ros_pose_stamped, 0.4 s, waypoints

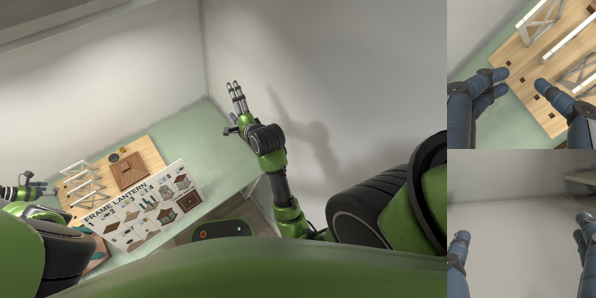R 529 -99 445, 96 25 -8, 7 2 100, 126, tips 0 -75 146, 12 74 147, -12 74 147. L 396 712 173, 42 6 -91, -31 -93 -21, 31, tips 0 25 146, 12 -23 146, -12 -23 147. Base. Head -8 64. Camera 94 -5 977, 43 -6 -90, -14 -99 0
right_pose: {position: {x: 0.5291, y: -0.0992, z: 0.4454}, orientation: {x: 0.447, y: 0.581, z: 0.538, w: 0.415}}
right_gripper: {position: 0.1261}
right_thumb: {thumb_x: 0.0000, thumb_y: -0.0749, thumb_z: 0.1456}
right_index: {index_x: 0.0115, index_y: 0.0737, index_z: 0.1467}
right_middle: {middle_x: -0.0115, middle_y: 0.0737, middle_z: 0.1467}
left_pose: {position: {x: 0.3963, y: 0.7118, z: 0.1727}, orientation: {x: -0.960, y: 0.178, z: -0.205, w: 0.071}}
left_gripper: {position: 0.0310}
left_thumb: {thumb_x: 0.0000, thumb_y: 0.0247, thumb_z: 0.1456}
left_index: {index_x: 0.0115, index_y: -0.0233, index_z: 0.1463}
left_middle: {middle_x: -0.0115, middle_y: -0.0235, middle_z: 0.1471}
base: {forward: 0.0000, left: 0.0000, turn_left: 0.000}
head: {pan: -0.138, tilt: 1.118}

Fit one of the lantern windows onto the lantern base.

right_pose: {position: {x: 0.5290, y: -0.1002, z: 0.4452}, orientation: {x: 0.447, y: 0.581, z: 0.539, w: 0.415}}
right_thumb: {thumb_x: 0.0000, thumb_y: -0.0748, thumb_z: 0.1456}
right_index: {index_x: 0.0115, index_y: 0.0736, index_z: 0.1468}
right_middle: {middle_x: -0.0115, middle_y: 0.0736, middle_z: 0.1468}
left_pose: {position: {x: 0.4335, y: 0.6855, z: 0.1993}, orientation: {x: -0.944, y: -0.316, z: -0.070, w: 0.063}}
left_gripper: {position: 0.0311}
left_index: {index_x: 0.0115, index_y: -0.0235, index_z: 0.1465}
left_middle: {middle_x: -0.0115, middle_y: -0.0239, middle_z: 0.1471}
base: {forward: 0.0000, left: -0.0001, turn_left: 0.000}
head: {pan: -0.139, tilt: 1.115}
